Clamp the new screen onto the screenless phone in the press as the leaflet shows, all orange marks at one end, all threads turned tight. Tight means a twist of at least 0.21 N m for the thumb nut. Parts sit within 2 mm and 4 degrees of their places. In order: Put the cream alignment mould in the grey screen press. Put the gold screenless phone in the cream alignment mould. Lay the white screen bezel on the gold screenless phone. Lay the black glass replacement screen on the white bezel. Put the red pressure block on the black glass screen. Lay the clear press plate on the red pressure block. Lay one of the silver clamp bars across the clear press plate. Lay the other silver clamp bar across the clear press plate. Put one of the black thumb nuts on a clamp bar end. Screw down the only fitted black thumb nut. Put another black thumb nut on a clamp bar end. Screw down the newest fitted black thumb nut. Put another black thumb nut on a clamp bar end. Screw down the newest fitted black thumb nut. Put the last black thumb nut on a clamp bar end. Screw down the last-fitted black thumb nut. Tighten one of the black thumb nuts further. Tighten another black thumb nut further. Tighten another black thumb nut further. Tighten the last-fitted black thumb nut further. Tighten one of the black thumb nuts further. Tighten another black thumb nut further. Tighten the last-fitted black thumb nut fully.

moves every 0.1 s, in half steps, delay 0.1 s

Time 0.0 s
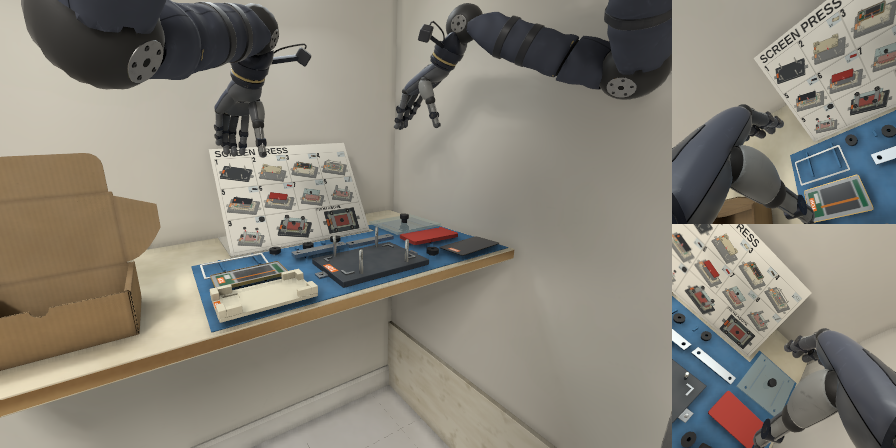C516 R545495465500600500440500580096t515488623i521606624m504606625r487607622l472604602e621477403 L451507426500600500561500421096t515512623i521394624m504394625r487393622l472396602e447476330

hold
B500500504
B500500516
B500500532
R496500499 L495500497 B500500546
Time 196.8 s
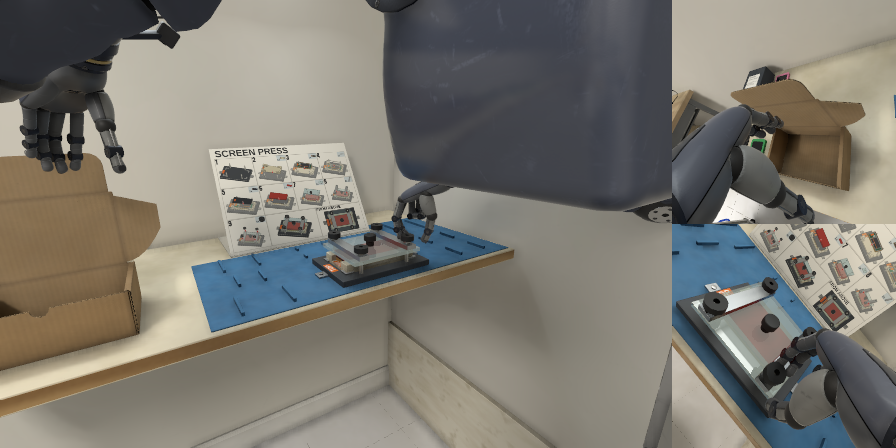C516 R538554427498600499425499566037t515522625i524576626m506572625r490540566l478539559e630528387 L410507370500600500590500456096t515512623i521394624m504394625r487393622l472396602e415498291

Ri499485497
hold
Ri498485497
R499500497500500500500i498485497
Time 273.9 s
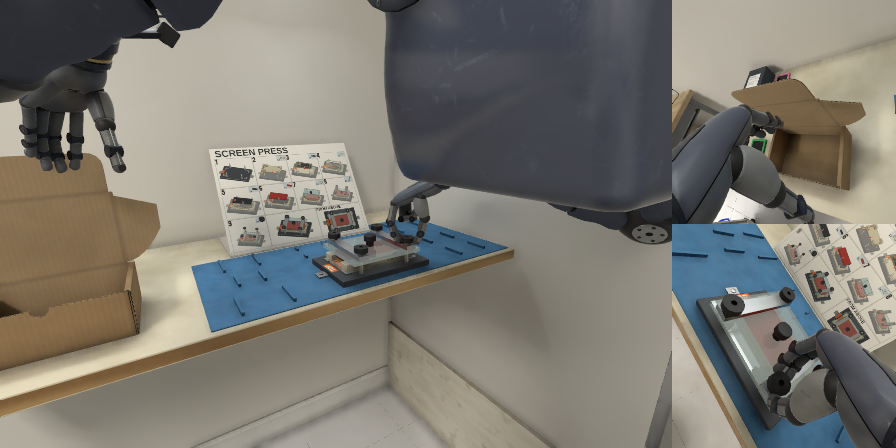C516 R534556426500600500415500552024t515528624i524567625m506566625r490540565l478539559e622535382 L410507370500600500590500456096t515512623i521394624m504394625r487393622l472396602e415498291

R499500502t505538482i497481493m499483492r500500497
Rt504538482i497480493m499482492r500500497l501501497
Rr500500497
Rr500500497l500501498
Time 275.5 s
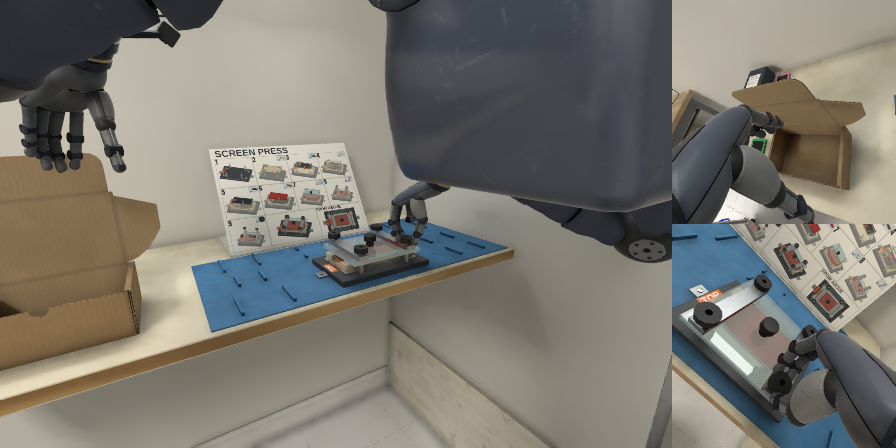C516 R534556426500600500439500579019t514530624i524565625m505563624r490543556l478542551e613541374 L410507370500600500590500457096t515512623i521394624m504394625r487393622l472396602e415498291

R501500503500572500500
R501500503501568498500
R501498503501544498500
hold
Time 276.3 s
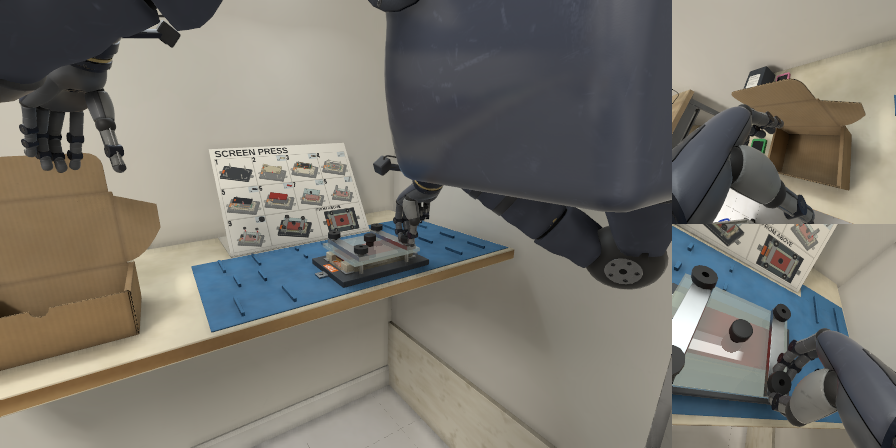C516 R534556426500600500485500599020t515529624i525565625m506563624r490543556l478542551e599545366 L410507370500600500590500456096t515512623i521394624m504394625r487393622l472396602e415498291

Rt500499500i500501500m501501500
Rt500498500i500502500m500502500
Rt500498500i500503500m500503500
Rt500497499i500504500m500504500
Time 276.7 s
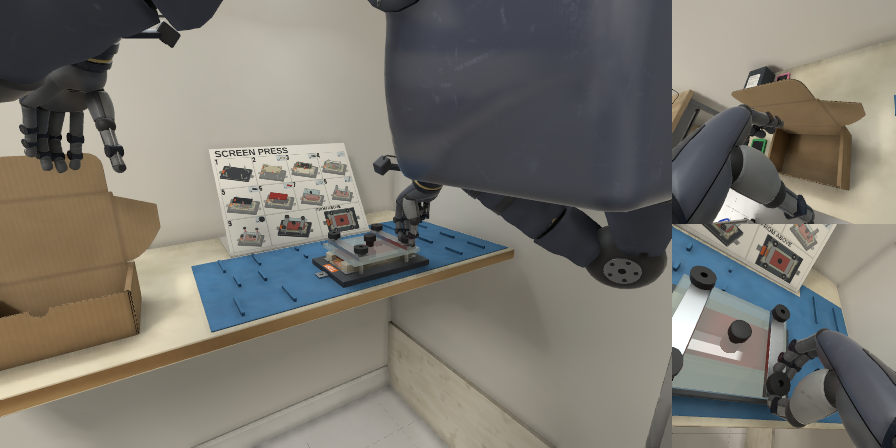C516 R534556426500600500485500599026t515525624i525567625m506566625r490543556l478542551e599545366 L410507370500600500590500456096t515512623i521394624m504394625r487393622l472396602e415498291

Rt500495499i500505500m500506500r500498504l501498502
Rt500495500i499503500r500499503l500499503
R500500500500496500500t500498500r500498507l500498506
R500500500500474500500r500500504l500500504
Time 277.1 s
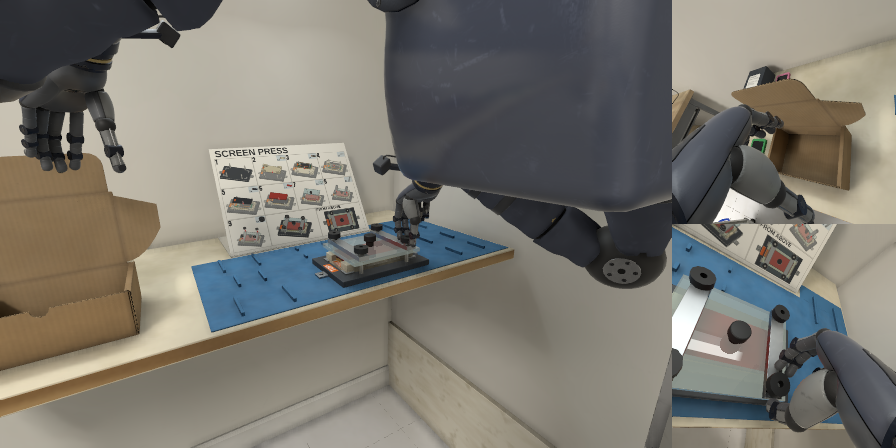C516 R534556426500600500484500599036t514520624i524572625m506571625r490541560l478540555e600545367 L410507370500600500590500456096t515512623i521394624m504394625r487393622l472396602e415498291

R500500500500448500500t501501500r500500504l500500502
R500502500500426500500r500500502l500500502
R502502501499416502500r500500502
R501500498499424502500
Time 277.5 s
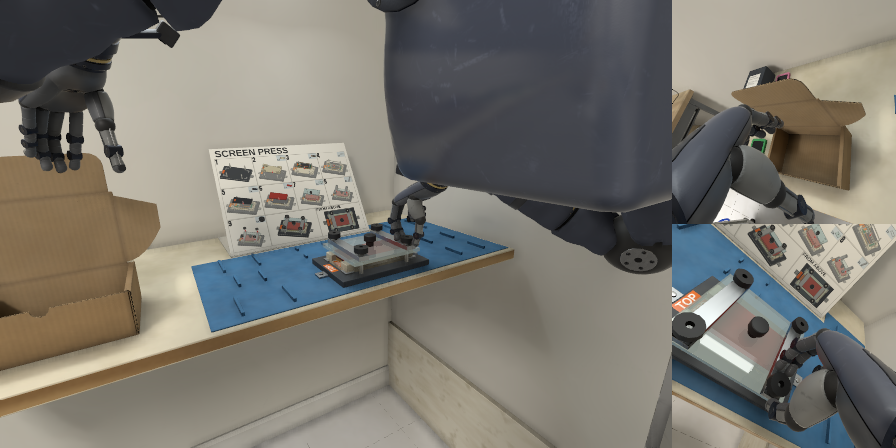C516 R534556427501600500438500579035t515521624i524572625m506572625r490541564l478540558e614540375 L410507370500600500590500456096t515512623i521394624m504394625r487393622l472396602e415498291

R500500500499442502500i500500501r500499501l501500501
R500500500499466502500r500499501
hold
Rr500500501l500499501
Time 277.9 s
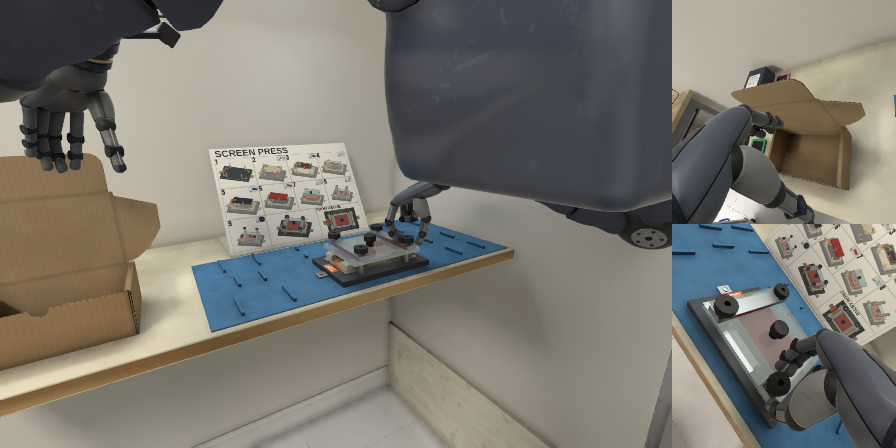C516 R534556426500600500419500558035t515521624i524572626m506571625r490540565l479540559e621536381 L410507370500600500590500456096t515512623i521394624m504394625r487393622l472396602e415498291

hold
Rt500503501i500494500m500497501
Rt500511501i500493500m500489501
R498500499t500511500i500493499
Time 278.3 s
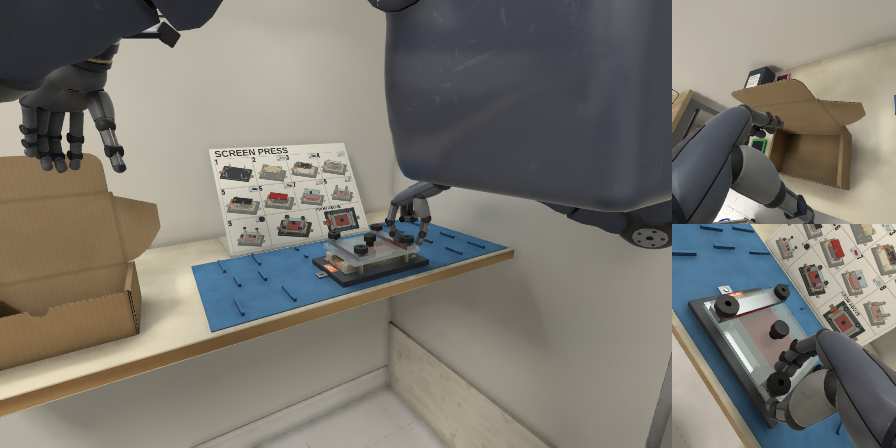C516 R534556426500600500419500558028t515525625i524567626m506568626r490540566l478539560e621536381 L410507370500600500590500456096t515512623i521394624m504394625r487393622l472396602e415498291

Rt500506500i500498500m500494500
Rt501509497i499494498m500497498
Rt502524492i498487496m500490495r500500497l501501498
Rt504536485i497481493m499484492
Rt504537483i497480493m499483492r500500497l501500497
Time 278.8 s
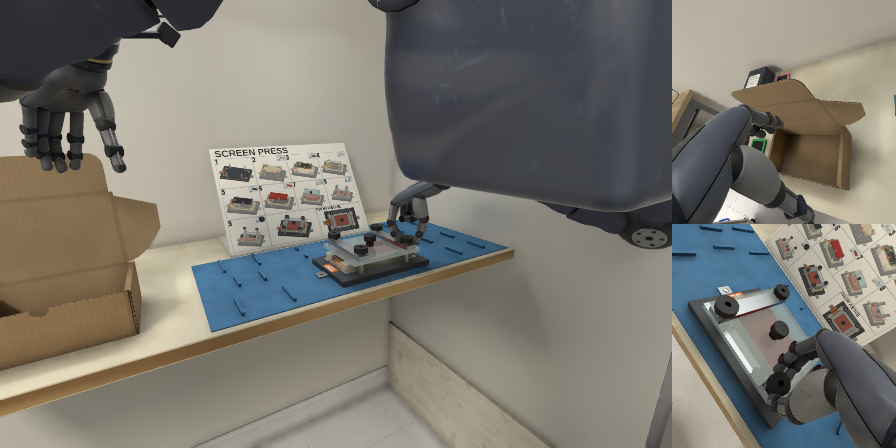C516 R534556426500600500419500558021t515528625i524565625m506563625r490540565l479539559e621536381 L410507370500600500590500456096t515512623i521394624m504394625r487393622l472396602e415498291

Rt505538483i497479493r500500497l501500497
Rt505537483r500500497
Rt505536484i497480493r500500497l500500498
R500500500500506500500t504532486i497482493m500486493r500500497l500500498
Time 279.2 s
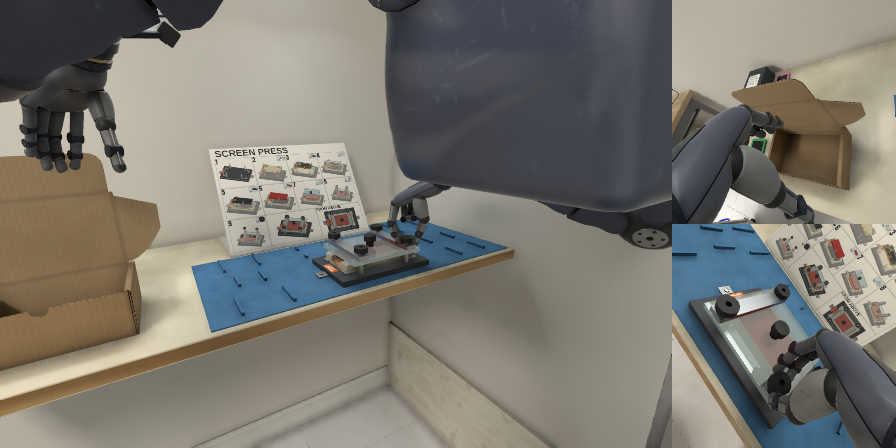C516 R534556426500600500419500558019t515529624i524565626m505563625r490540561l479540555e621536381 L410507370500600500590500456096t515512623i521394624m504394625r487393622l472396602e415498291

R500500500500534500500t504530488i497483494m500487494l500500498
R500500500501560498500t503528489i497484495m500488495r500501497l500501498
R500500500501546498500t504527490i497485495l500501498
Rt507526491
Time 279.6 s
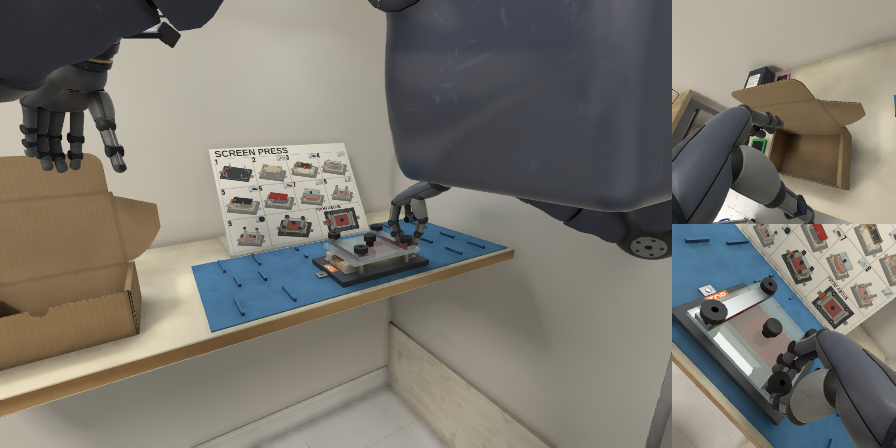C516 R534556426500600500438500579019t511530624i526564626m506564625r490541558l479540553e614540374 L410507370500600500590500457096t515512623i521394624m504394625r487393622l472396602e415498291

Rt509525491i496487495r499501499l500501499
Rt510524492i496488496m500487495l500501499
R503500502500506500500t510523492m500488495r499501499
R503500502500528500500t510524492r500502499
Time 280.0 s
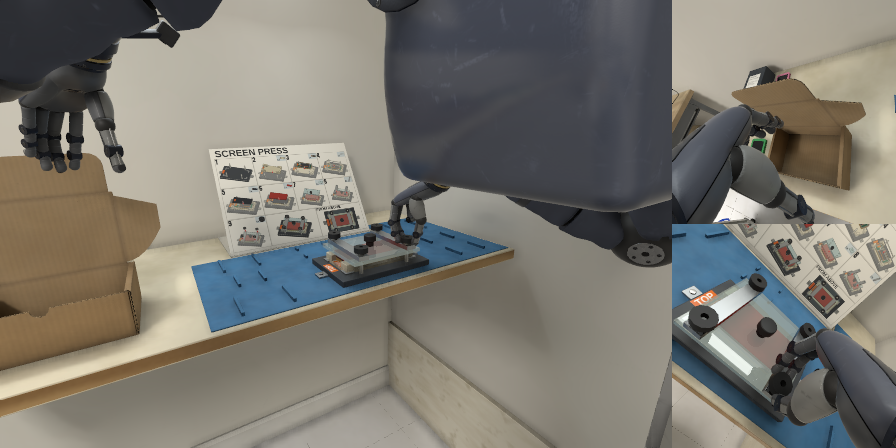C516 R533556426500600500440500580019t511529624i526563625m506564625r490542557l478541551e614541374 L410507370500600500590500457096t515512623i521394624m504394625r487393622l472396602e415498291

R503500502499552497500
R504500505499564497500t511524491i495487495
R505500506501564498500
R508500506501542498500t512525491
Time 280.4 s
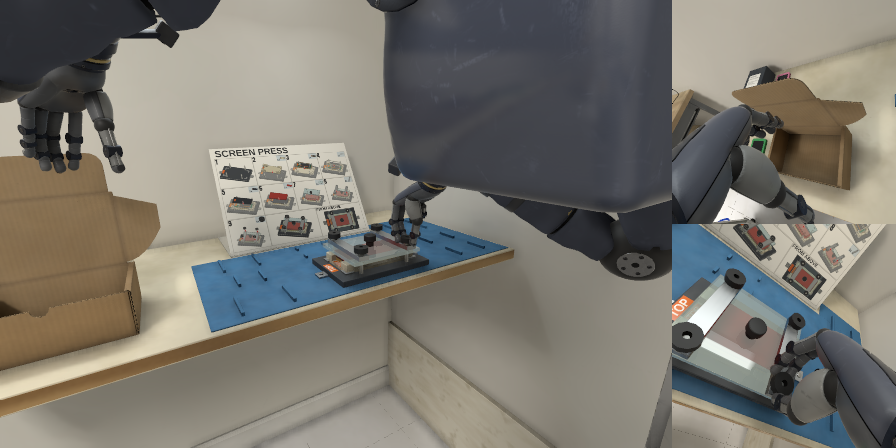C516 R533556425500600499473500596018t511531624i527561625m505567625r490543556l478542551e601545366 L410507369500600500590500457096t515512623i521394624m504394625r487393622l472396602e415498291

R507500504t511528489i495488495m500482493
Rt512529488i495487495m500481492
Rt513529488
Rt510522493i497490497m499486495
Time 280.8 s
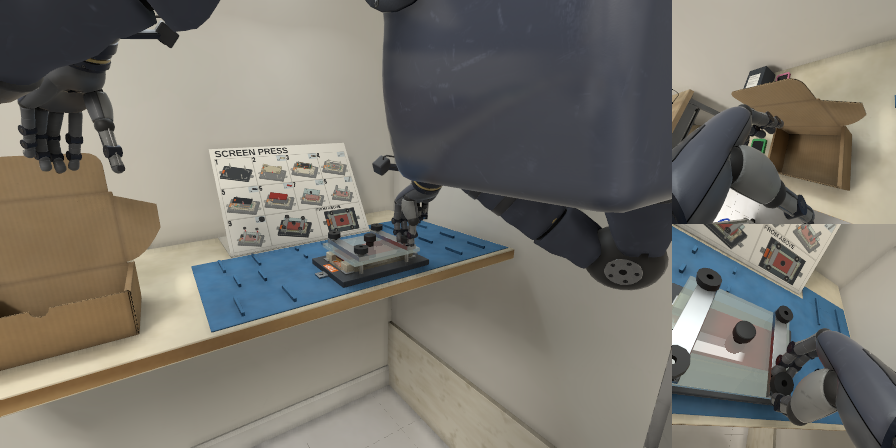C516 R533556425500600500484500599019t511530624i526561625m506566625r490543556l478542551e599545366 L410507370500600500590500456096t515512623i521394624m504394625r487393622l472396602e415498291

Rt504508498i499496499m499495498
R507498504t500499500i500501500m499501500
Rt500498500i500502500m500502500
Rt500497500i499503500m500503500
R506500502500502500500t500497499i499503499m500505500
Rt502494500i499507500m500505500r500498503l500500503
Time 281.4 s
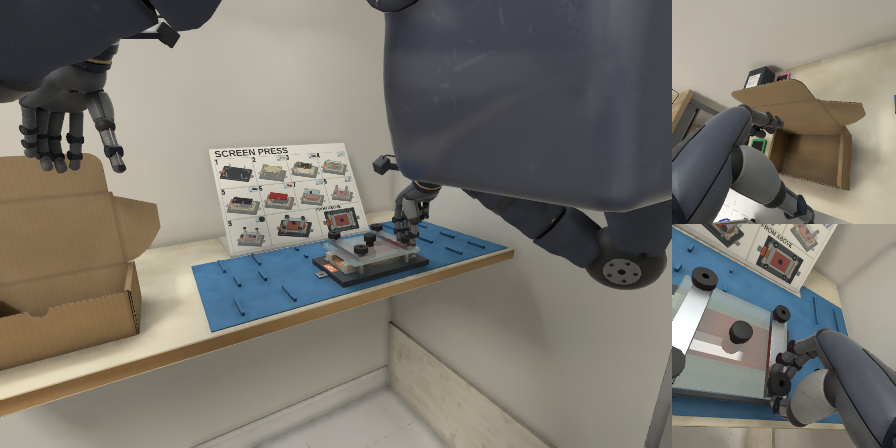C516 R534556426500600500485500599026t511526624i526565625m506569625r490543556l478542551e599545366 L410507370500600500590500456096t515512623i521394624m504394625r487393622l472396602e415498291

R498500499t503495500i499508500m500502500r500499503l500499503
R498500499500494500500t503497501i498505501r500498506l501498506 L498500499
R498500499500472500500t502500500i498501500r500499504l500499503
R500500500500448500500l500500503
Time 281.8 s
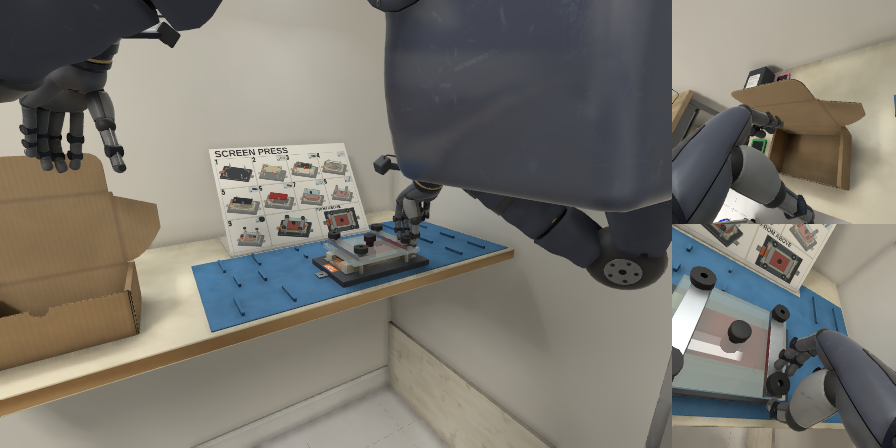C516 R534556426500600500481500598036t514521624i525573625m506572625r490541561l478540556e602545367 L410507370500600500590500456096t515512623i521394624m504394625r487393622l472396602e415498291

R502502501500428500500r500500502l500500502
R502502501500416500500r500500502
R500500500499424502500r500500502
R499500502499440502500r500500502l501500501
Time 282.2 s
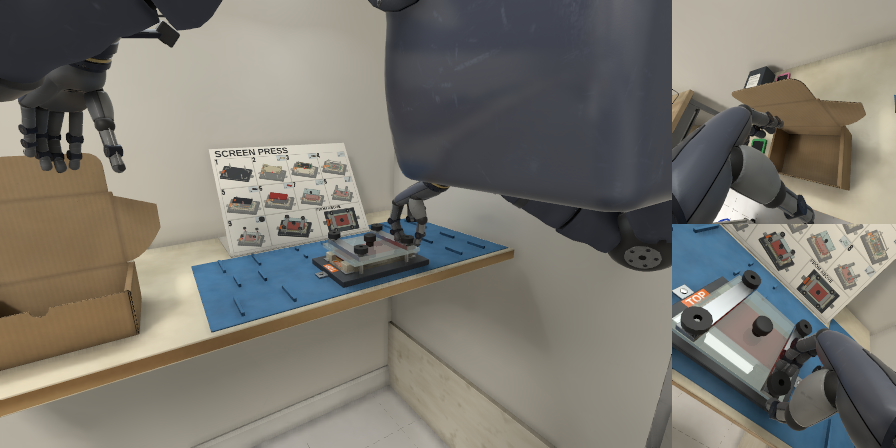C516 R534556426501600500433500574035t515522624i524572625m506572625r490541564l478540558e617539377 L410507370500600500590500456096t515512623i521394624m504394625r487393622l472396602e415498290

R499500502499466502500m501501500
R500500500m501501500 L500500500
Rr500499501l500499501
hold
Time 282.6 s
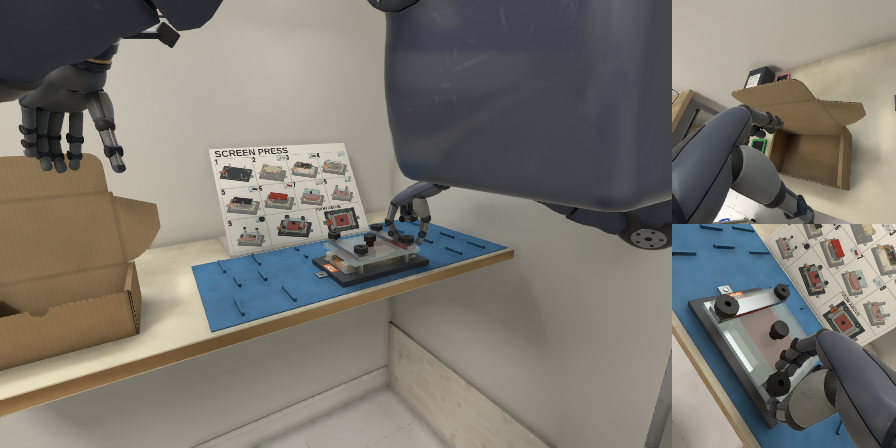C516 R534556426500600500419500558035t515522624i524572625m507572625r490541565l479540559e621536380 L410507370500600500590500456096t515512623i521394624m504394625r487393622l472396602e415498291

Rt500503500i500497500m500496500
Rt500511500i500489500m500488500
Rt500506500i500494500m500494500
Rt501510498i499496499m499496498r500500499l500501499
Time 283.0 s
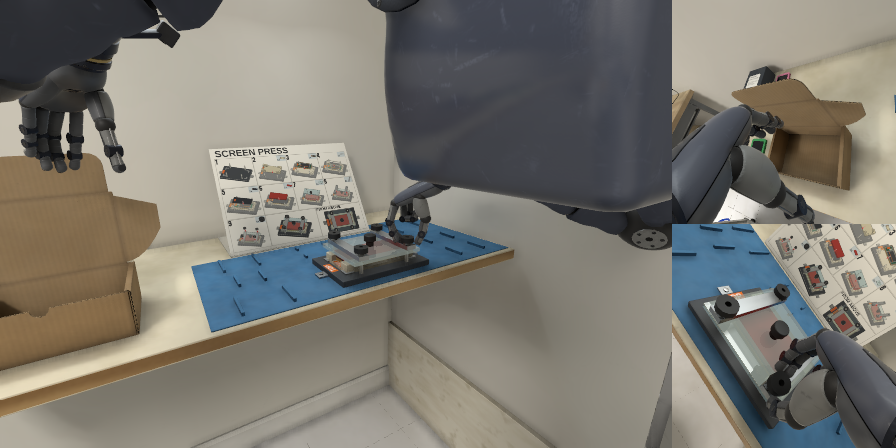C516 R534556426500600500419500558024t515527624i524566625m507565625r490540566l479539560e621536380 L410507370500600500590500456096t515512623i521394624m504394625r487393622l472396602e415498291

Rt503524491i498490496m499492495r500500497l501500497
Rt505537483i498483493m499484492l501500497
Rt505537483i498481493r500500497l501500497
Rt506537483i497479493m499483493r500500497l501500497
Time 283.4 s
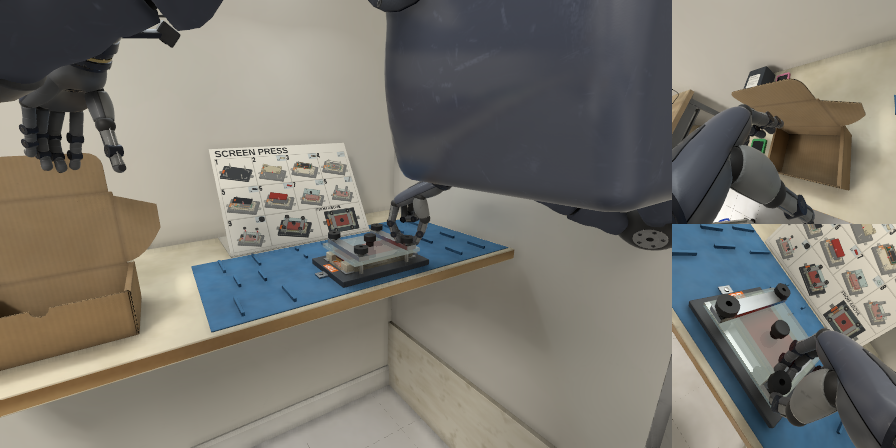C516 R534556426500600500419500558019t514530623i524566625m506564624r490540563l479539557e621536380 L410507370500600500590500456096t515512623i521394624m504394625r487393622l472396602e415498291

Rr500500497
Rt506537482r500500497l500500498
Rr500500497l500500498
R500500500500506500500t506536483i497481493m500485493l500501498
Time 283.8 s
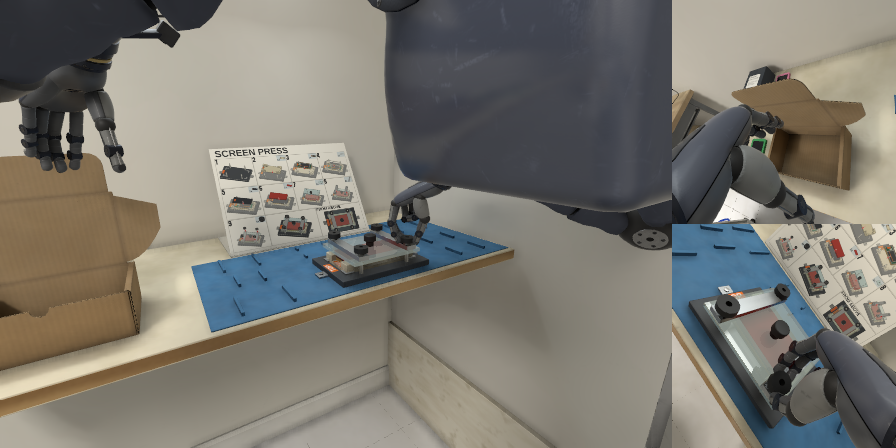C516 R534556426500600500419500558019t514530624i524565625m505563624r490540560l479539554e621536380 L410507370500600500590500456096t515512623i521394624m504394625r487393622l472396602e415498291

R500500500500534500500
R500500500501560498500t506534484r500501499l500501499
R500500500501546498500t508534485i498482494m500485494l500501499
Rt511533486i498484494m500484493r500501499
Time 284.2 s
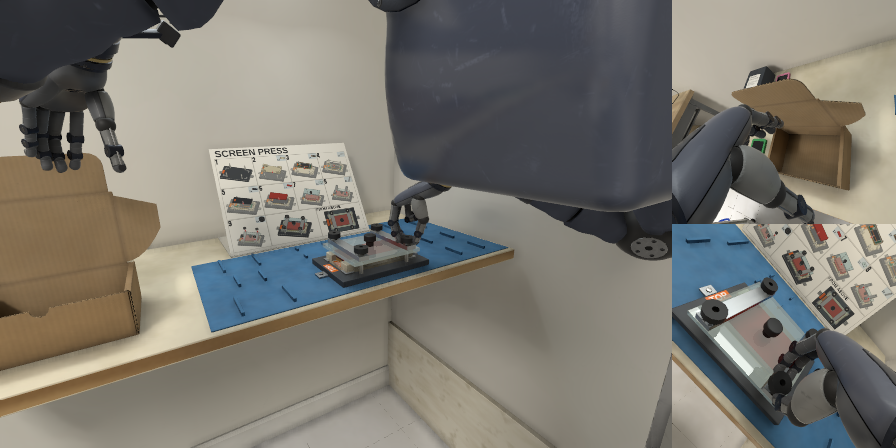C516 R533556426500600500438500578018t508531623i524564625m505565625r491540558l479540552e614541374 L410507370500600500590500457096t515512623i521394624m504394625r487393622l472396602e415498291

R503498502500504500500t514532486r499501499l500501499
Rt514531487i497486495m500484493r499501499
Rt514530488m499485494r499501499l500501499
R502500501498512499500t514529488i496486495r500502499
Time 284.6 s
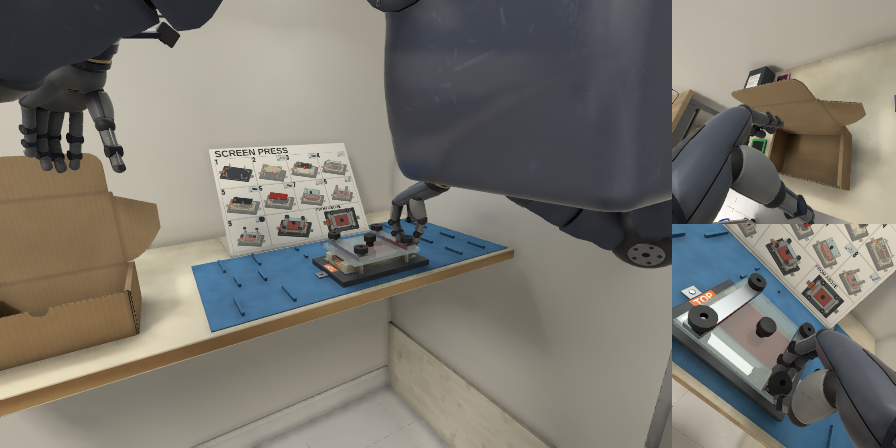C516 R534556426500600500440500580018t509531623i525563625m507565625r490541557l478541551e614541373 L410507370500600500590500457096t515512623i521394624m504394625r487393622l472396602e415498291

R502500501498542499500m499486494
R502500501501560498500t515529489i497487495
R500498500500540500500
R500498500500514500500t519528489i496486495m500488495
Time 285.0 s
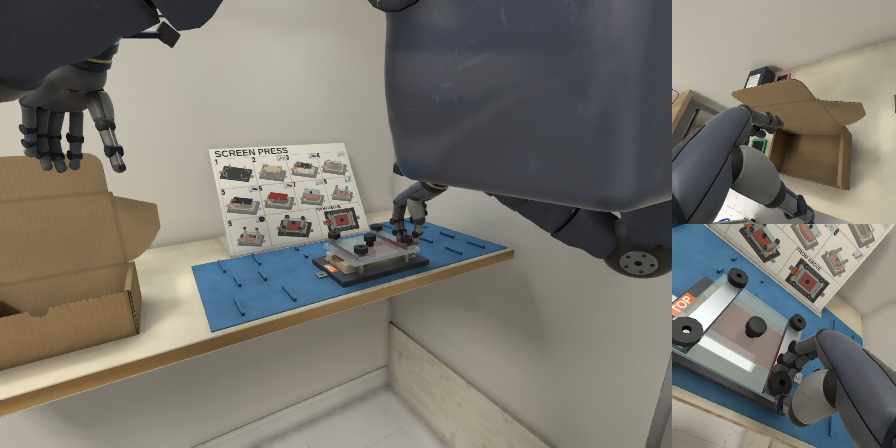C516 R534556426500600500466500594017t506532623i525564625m506564625r490543556l478542551e605544368 L410507370500600500590500457096t515512623i521394624m504394625r487393622l472396602e415498291

Rt521527490
Rt522526489
hold
Rt523526489
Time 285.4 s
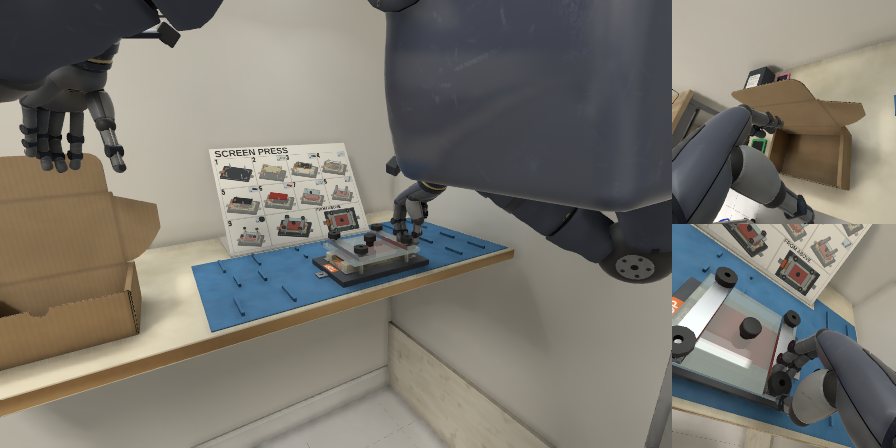C516 R534556426499600500467500594018t506531623i526564625m506564625r490543556l478542551e605544368 L410507370500600500590500456096t515512623i521394624m504394625r487393622l472396602e415498291

hold
Rt522528488i495485494
hold
Rt522530487i495483494m499487494
R497498498t521531486m499489495
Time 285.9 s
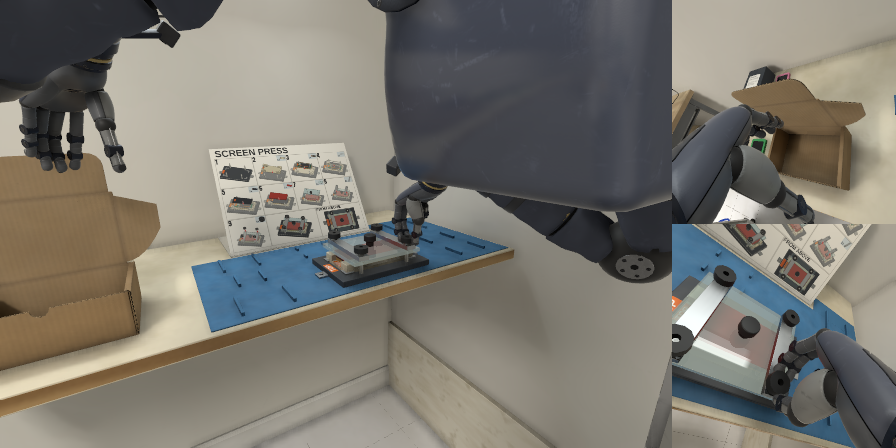C516 R535556426500600500468500595016t511531623i523565625m506559623r490543556l478542551e605544368 L411506370500600500590500456096t515512623i521394624m504394625r487393622l472396602e415498291

R492498494500502500500t519531486m499494497
R487498494500516500500
R487498494499534502500e462508496
R487498494499530502500e471504504
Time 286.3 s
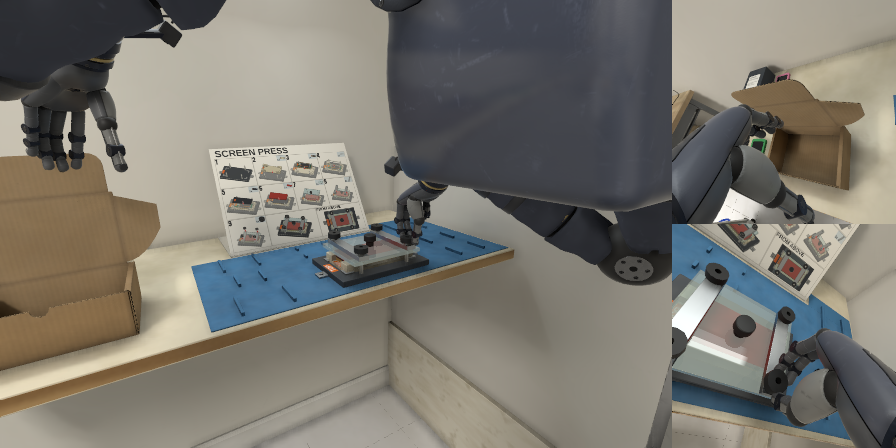C516 R535556426500600500479500598017t514531623i523566625m505560623r490543556l478542551e602545367 L411506370500600500590500456096t515512623i521394624m504394625r487393622l472396602e415498291

R488498497500514500500i498480493
Rt515532485m501492497
hold
R489498498t513529488i497481493m500493497
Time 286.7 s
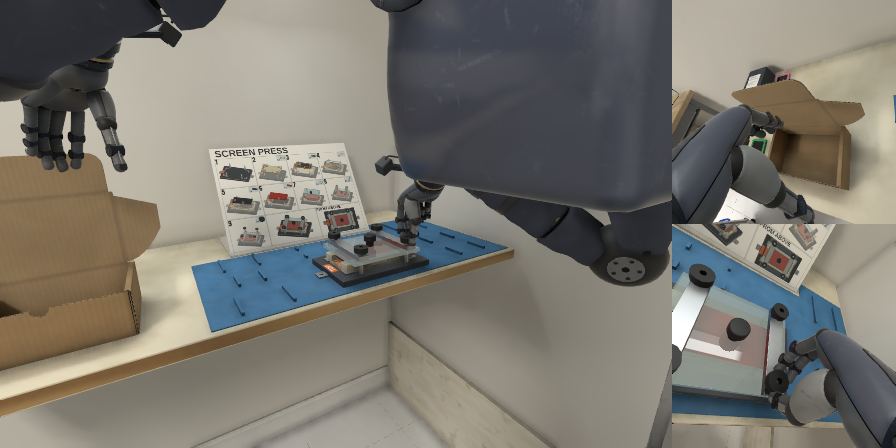C516 R535556426500600500485500599018t516530624i524566625m506561623r490543556l478542551e601545368 L411506370500600500590500456096t515512623i521394624m504394625r487393622l472396602e415498291

R489498498t506514496i498492498m500496499
Rt500499500i500501500m499500500
Rt500498500i500502500m500502500
R492498497t502498500i500503500m500503500
Rt502498500i500504500m500503500
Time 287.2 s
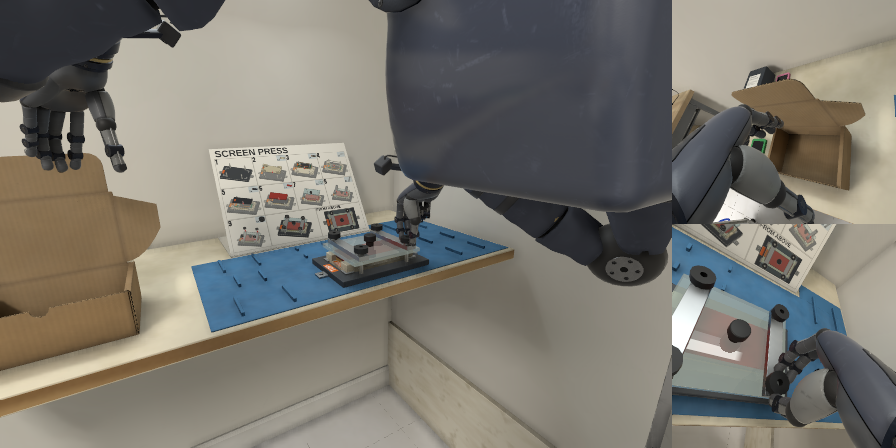C516 R534555426500600500485500599023t514527624i523567625m505563624r490543556l478542551e600545368 L410507370500600500590500457096t515512623i521394624m504394625r487393622l472396602e415498291

Rt502494500i500505500m500507500r500499502l500499501
Rt501493500i500503500m501508501r500498506l501498505
Rt500496500i500501500r500499505l500498504
R494486501498496499500m501502501r500499503l501498504
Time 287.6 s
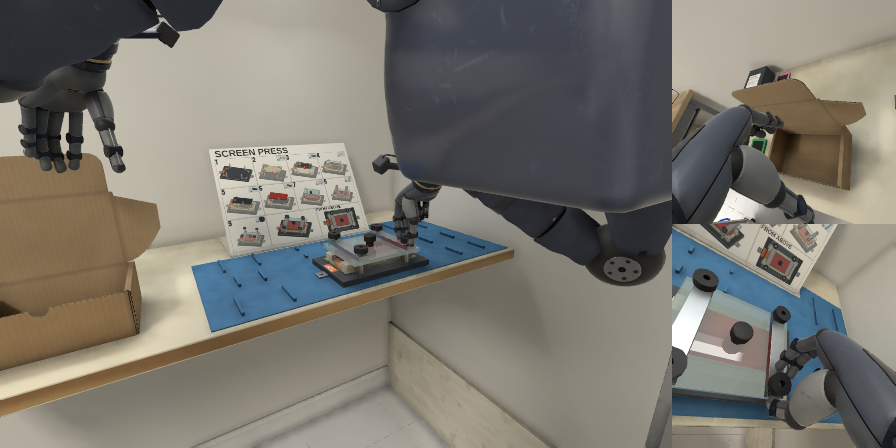C516 R533555426500600500485500599036t516521624i523572625m505571625r490541560l478540554e600545368 L410507370500600500590500457096t515512623i521394624m504394625r487393622l472396602e415498291

R485468504498488499500t500501500r500500502l501498503
R461470512500466500500r500500502l501499503
R432486522500440500500r500500502
R417498526500426500500r500500502
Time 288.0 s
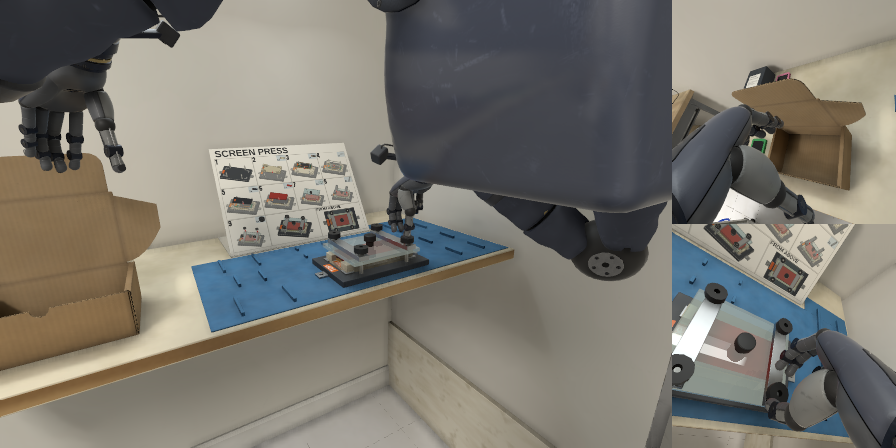C516 R527550427500600500467500594036t516521624i523572625m506572625r490541563l479538558e596544377 L410507370500600500590500456096t515512623i521394624m504394625r487393622l472396602e415498291

R412502527500422500500r500500502l500500501
R412500527499422502500r500500502
R414500526499424502500l500501501
R415502525501424503500r500499501
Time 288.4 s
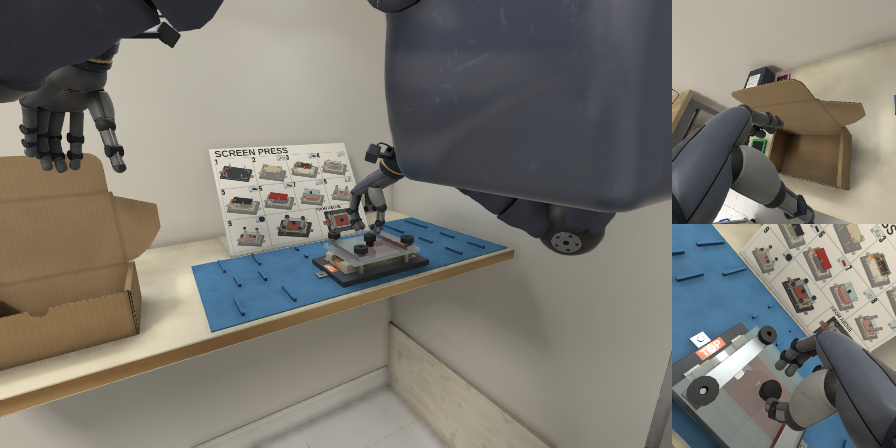C516 R508550433501600500420501560036t516522624i523572625m506572625r490541565l479538559e591537393 L410507370500600500590500456096t515512623i521394624m504394625r487393622l472396602e415498291

R420506525501428503500
R443518520499450502500
R476530508499478502500
R496526499
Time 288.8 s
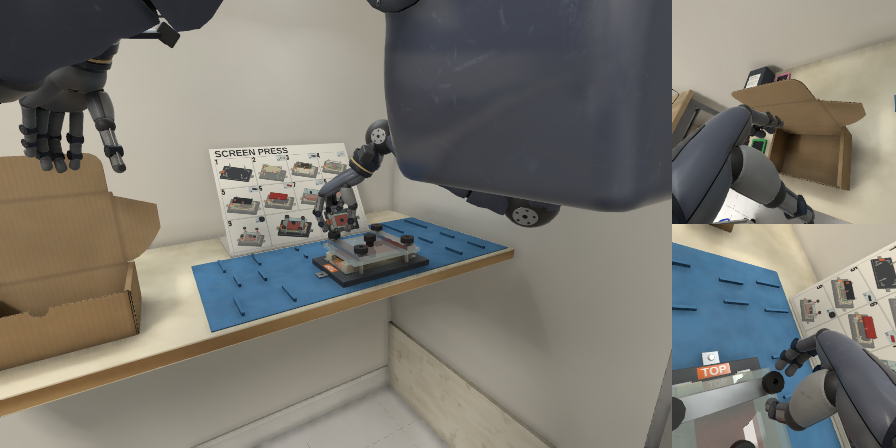C516 R493553438501600500402501521035t516522624i523572625m506572625r490540566l479539559e584532402 L410507370500600500590500456096t515512623i521394624m504394625r487393622l472396602e415498291

R501512498
hold
hold
hold
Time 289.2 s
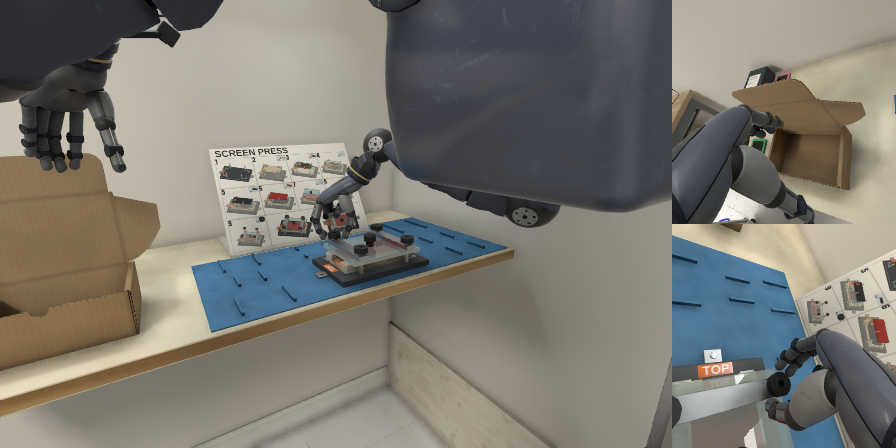C516 R493556438501600500402501520035t516522624i523572625m506572625r490540566l479539559e584532402 L410507370500600500590500456096t515512623i521394624m504394625r487393622l472396602e415498291

hold
Rt499505500i500494500m500494500
R503500499t499511500i500488500m500488500
Rt500511500
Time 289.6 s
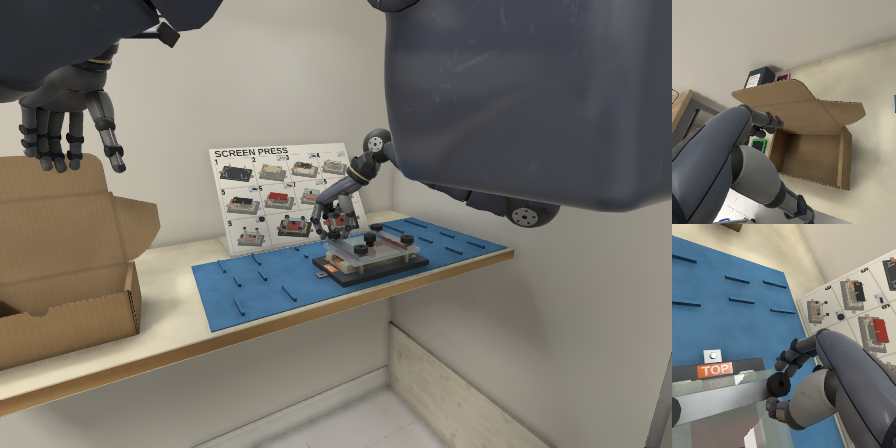C516 R493556438500600500402501520026t515526624i524567626m506566626r490540566l479539559e584532402 L410507370500600500590500456096t515512623i521394624m504394625r487393622l472396602e415498291

Rt501506499i500497499m500498499
Rt502521493i498490496m500493496r500500498l500500498
Rt504534485i497483493m500487492r500500497
Rt504537483i497481493m499485492r500500497l501500497
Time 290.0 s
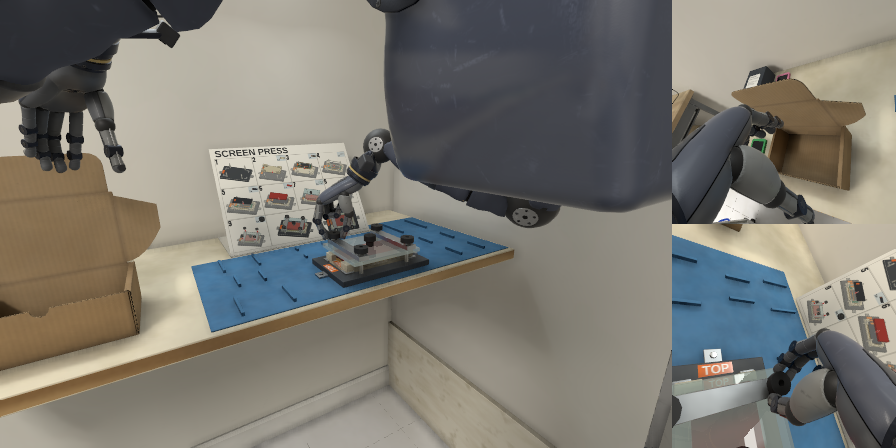C516 R493556438501600500402501520020t515529624i524566625m506564625r490540564l479539558e584532402 L410507370500600500590500456096t515512623i521394624m504394625r487393622l472396602e415498291

Ri497480492r500500497
Rt505538482i497477491m499482492r500500497l501501498
Rm500483493r500500497l500500498
Rt505537482r500500497l500500498
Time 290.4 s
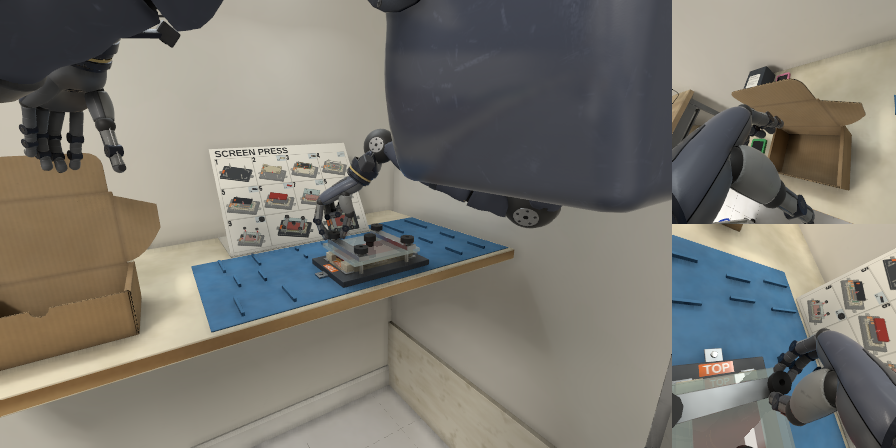C516 R494556438501600500402501520019t515530624i524565625m505562624r490540561l479540555e584532402 L410507370500600500590500456096t515512623i521394624m504394625r487393622l472396602e415498291

Rt505536483i496478492m501485493l500500498
Rt504534485i496480493m501486494r500501497l500501498
Rt504532486m501487494l500501498
Rt504531487i497481494
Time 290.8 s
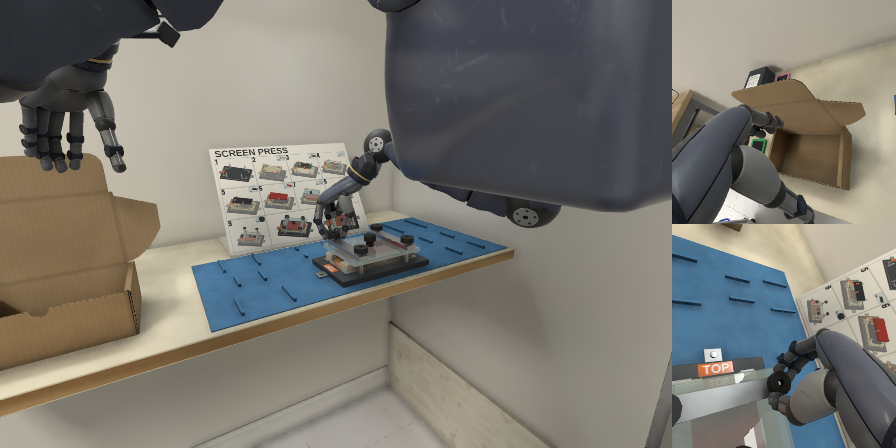C516 R493556438500600500402501520020t515530624i524566625m506563625r491541557l479541552e584532402 L410507370500600500590500456096t515512623i521394624m504394625r487393622l472396602e415498291

Rt504530488i498482494m499488495r499501499l500501499
Rt503522493i498486496m499492497l500501499
R501500498500510500500t502519493i498487496m500493497r500501499
R500500500500542500500r500502499
